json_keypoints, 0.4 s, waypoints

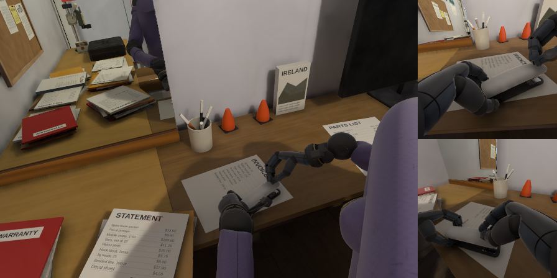R 412 -302 69, 34 62 -71, 89 -46 3, 0, tips 17 34 105, 26 42 105, 7 42 105. L 462 -206 19, -21 -50 -84, -89 46 -5, 27, tips 18 -16 105, 26 -59 106, 7 -59 106. Camera 268 265 668, 41 -68 -61, -88 -46 -8
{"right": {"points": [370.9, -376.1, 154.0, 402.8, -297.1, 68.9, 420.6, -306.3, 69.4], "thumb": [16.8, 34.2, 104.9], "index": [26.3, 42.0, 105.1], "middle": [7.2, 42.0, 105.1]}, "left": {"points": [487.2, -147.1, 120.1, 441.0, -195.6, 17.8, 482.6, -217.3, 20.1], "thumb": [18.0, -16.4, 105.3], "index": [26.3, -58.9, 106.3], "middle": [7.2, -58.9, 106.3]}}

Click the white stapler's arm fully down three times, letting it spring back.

{"right": {"points": [371.0, -374.5, 126.3, 401.9, -295.3, 41.0, 419.7, -304.4, 41.3], "thumb": [17.0, 37.4, 104.0], "index": [26.3, 42.2, 105.8], "middle": [7.2, 43.1, 105.9]}, "left": {"points": [488.1, -146.7, 116.2, 446.7, -197.3, 14.2, 475.5, -212.8, 15.5], "thumb": [17.4, -22.5, 104.0], "index": [26.3, -54.1, 104.8], "middle": [7.2, -56.1, 105.8]}}
